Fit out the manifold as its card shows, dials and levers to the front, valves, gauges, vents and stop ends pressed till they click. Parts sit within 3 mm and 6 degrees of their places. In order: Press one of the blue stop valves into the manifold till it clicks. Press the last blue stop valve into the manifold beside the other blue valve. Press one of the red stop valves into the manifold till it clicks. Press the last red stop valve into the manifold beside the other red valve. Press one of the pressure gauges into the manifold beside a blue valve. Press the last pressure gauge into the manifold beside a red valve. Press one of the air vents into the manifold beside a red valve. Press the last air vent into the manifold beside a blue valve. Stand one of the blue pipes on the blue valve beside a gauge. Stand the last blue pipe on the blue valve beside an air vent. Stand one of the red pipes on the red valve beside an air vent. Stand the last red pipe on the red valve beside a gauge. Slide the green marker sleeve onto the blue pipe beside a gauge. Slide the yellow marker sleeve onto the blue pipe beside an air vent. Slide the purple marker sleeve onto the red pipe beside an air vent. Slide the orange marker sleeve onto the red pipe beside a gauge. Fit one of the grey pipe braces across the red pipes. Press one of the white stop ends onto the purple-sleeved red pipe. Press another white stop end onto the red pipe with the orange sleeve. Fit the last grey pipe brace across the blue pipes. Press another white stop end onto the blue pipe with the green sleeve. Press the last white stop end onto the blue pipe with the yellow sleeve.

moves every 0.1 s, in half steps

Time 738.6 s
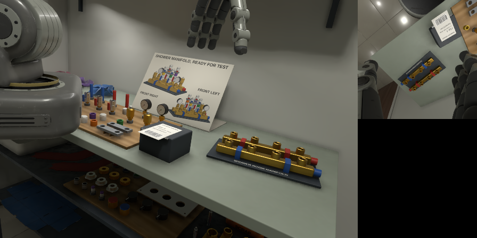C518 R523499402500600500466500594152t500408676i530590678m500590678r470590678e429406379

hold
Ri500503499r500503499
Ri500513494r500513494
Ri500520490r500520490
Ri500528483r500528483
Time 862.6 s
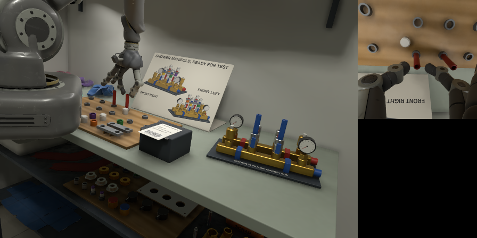C518 R451560520497600502416496554029t500473676i530620662m500525678r470625657e460435436

R500536500t500503500i500505495m500497500
R500526498t500504500m500495500
R500514498t500504500
R500506498t500504500m500495500
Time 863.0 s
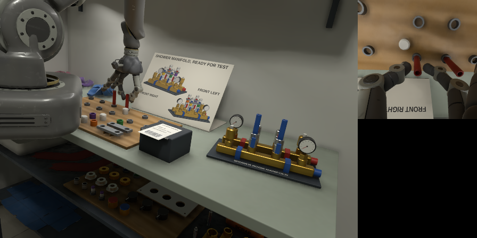C518 R451565520497600502416496554021t500476675i530619662m500521678r470625657e461437438

Rt500504500m500495500
Rt500504500m500495500
R500498500t500504500m500495500
Rt500504500m500495500
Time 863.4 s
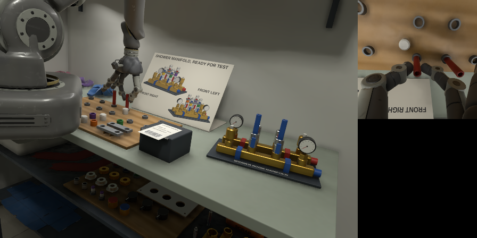C518 R451565520497600502416496554013t500480676i530619662m500516678r470625657e461437439

Rt500501500m500499500
Rt500503499i500505496m500494497r500498502
Rt500507497i500501499m500487494r500494505
R500498500t500511495i500496503m500481491r500493506
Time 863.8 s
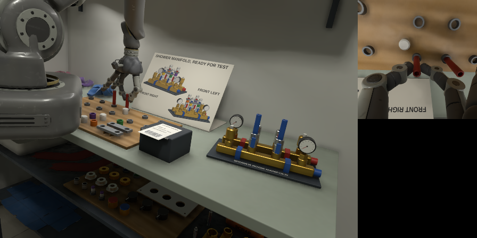C518 R451565520497600502416496554010t500481675i530619662m500514677r470621660e461437438

R500484500t500511495i500492506m500483492r500492506
R502466498t500511496i500493505m500483493r500492506
R524454492i500497502r500492506
R550450482i500499500r500492505
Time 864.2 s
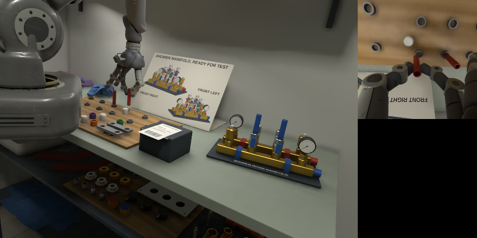C518 R454557519497600503416496554009t500482675i530607671m500514677r470612667e461434435

R576458472r500492505
R591468466r500492505
R597478465i500504497r500492505
R597482463i500505497r500492505
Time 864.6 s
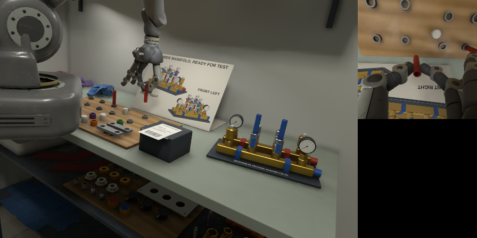C518 R474550511497600503416496554009t500482675i530602674m500514677r470602673e467430426

R598484461500500500500r500493504
R598486461
R596486459
R596486457
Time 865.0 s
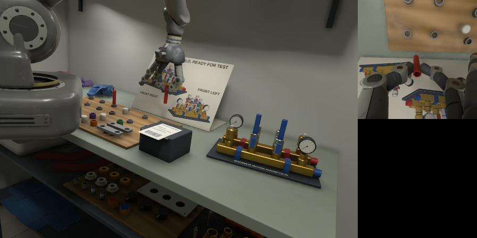C518 R496547502496600503416495554009t500482675i530608671m500514677r470597676e473429418

R597488455
R595488455
R593488452
R591488450500500500500
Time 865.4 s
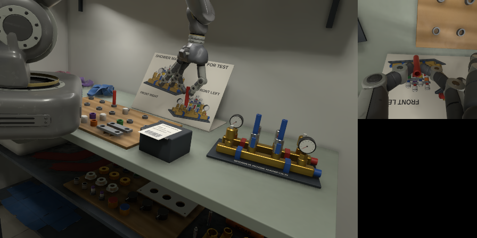C518 R517544492496600503416495554009t500482675i530608671m500514677r470597676e479430412

R592488448
R592486446
R588486444
R586488443500500500500
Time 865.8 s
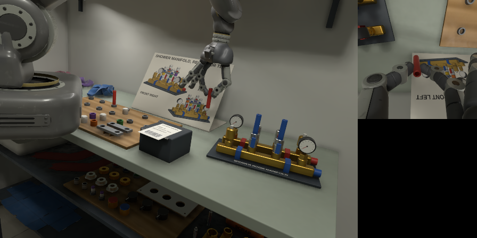C518 R537541480496600503416495554009t500482675i530608671m500514677r470597676e485432405

R587488441
R585488439
R584488435
R584488435
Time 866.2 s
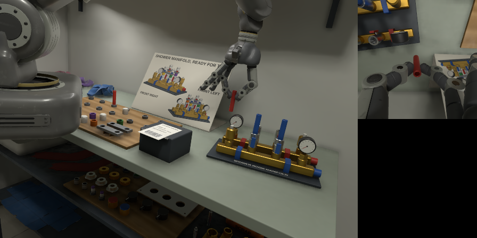C518 R556538466496600503416494554009t500482675i530608671m500514677r470597676e491435399

R582488434
R580490434
R580492432
R580494432500500500500
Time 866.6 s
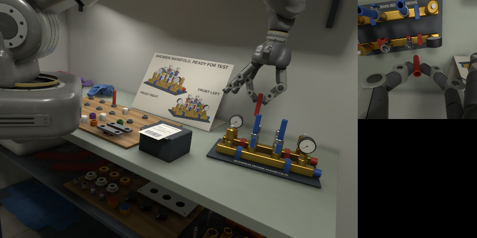C518 R573536451495600504416494554009t500482675i530608671m500514677r470597676e497440394

R578500434
R572508435
R550518454
R531526473
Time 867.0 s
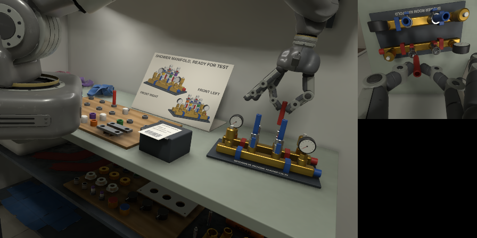C518 R587539439495600504416494554009t500482675i530608671m500514677r470597676e504448391

R514518490
R505506497
hold
hold
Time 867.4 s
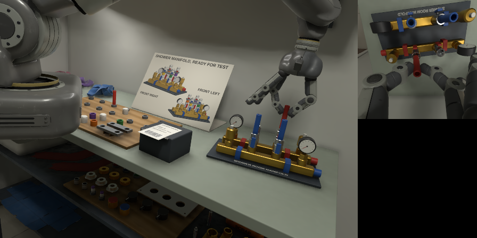C518 R588540438496600503416494554009t500482675i530608671m500514677r470597676e506450391

R500500502
R498504502
R498508502
R500510502
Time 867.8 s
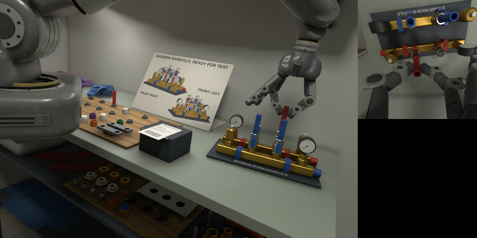C518 R588542438496600503416495554009t500482675i530608671m500514677r470597676e506450391

R500510500
R500510500
R500510500
R500510500
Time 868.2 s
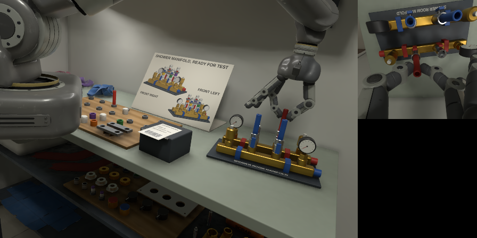C518 R588544438496600503416494554009t500482675i530608671m500514677r470597676e506451391

R500508500
R500508500
R500508500
R498510500
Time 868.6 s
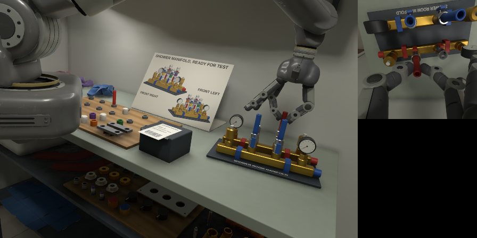C518 R588546438496600503416495554009t500482675i530608671m500514677r470597676e507451391

R498508500
R500504500
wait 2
Rt500509497m500487495
Rt500503499m500495498
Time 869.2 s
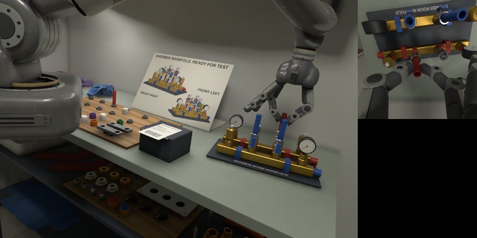C518 R588547438496600503416495554009t500482675i530608671m500514677r470597676e507452391

Rt500499500m500501500
Rt500498500m500502500
Rt500497500m500502500
hold
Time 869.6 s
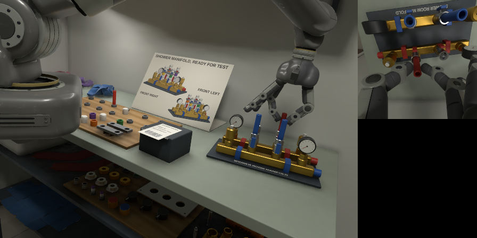C518 R588547438496600503416495554014t500480675i530608671m500517678r470597676e507452391

hold
Ri500506496m500502500r500509495
R500498500t500497500i500507495m500505500r500516490
R500478500m500505500r500516490
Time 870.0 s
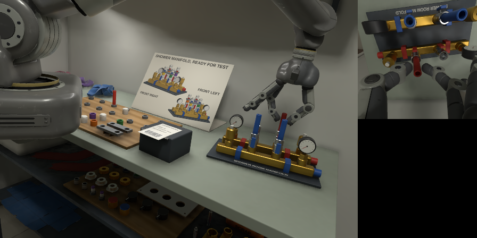C518 R588546438496600503416494554019t500477675i530612667m500520678r470607670e507452391

R498456502t500497500i500511492r500516489e493488495
R475444514i500509492r500513490
R451446528t500496500i500509492m500504500r500510492
R428462543i500506495r500506495
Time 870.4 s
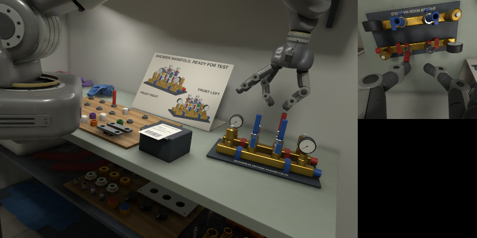C518 R583536441496600504416495554024t500475675i530621660m500523678r470621660e502445390

R412484552i500504497
R406498555
R406504555r500501499
R406506555
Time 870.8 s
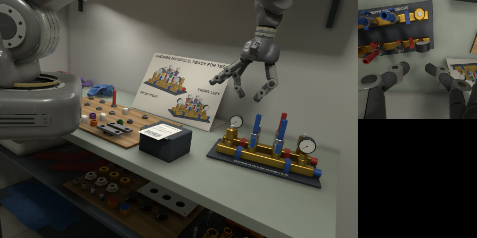C518 R560535455496600503416495554030t500472675i530625657m500526678r470624657e492434392

R408508556
R408510556
R406510555
R406508555
